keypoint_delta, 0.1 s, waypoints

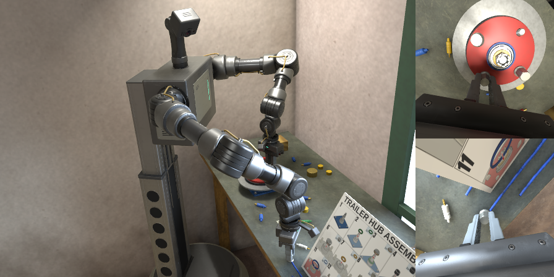R 200 946 1028, 0 100 0, -44 0 -90, 18. L 208 876 1518, 0 100 0, -66 0 75, 17. Base. Camera 971, -4 43 90, 100 9 0

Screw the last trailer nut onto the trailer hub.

R500500500497500494504500508 L501500499504500494495500505 B500500500
